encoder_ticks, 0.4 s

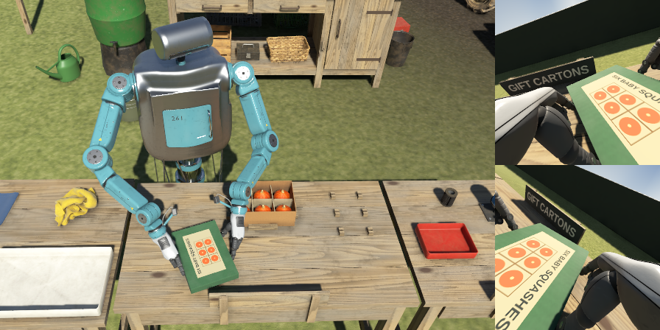R joints 63 29 -84 67 51 -33 50, 596 -131 39, -4 27 -96, 99 13 0, 68, tips 14 -9 123, 15 104 124, 6 44 74. L joints 38 16 -48 77 18 -50 61, 571 64 37, 5 -40 -92, -99 -13 0, 68, tips 14 10 123, 15 -104 124, 6 -43 74. Torso joints 368. Base. Camera 1596 -158 1468, -70 20 -69, 25 97 2
2767,2376,1090,2815,2631,1672,2612,68,14,-9,123,15,104,124,6,44,74,2481,2232,1505,2922,2250,1476,2738,68,14,10,123,15,-104,124,6,-43,74,368,0,0,2048

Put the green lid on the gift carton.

2802,2395,1038,2772,2976,1726,2195,68,19,-9,123,16,104,124,6,44,74,2342,2182,1511,3099,1974,1296,2989,67,19,8,123,16,-103,124,6,-43,74,368,0,0,2048
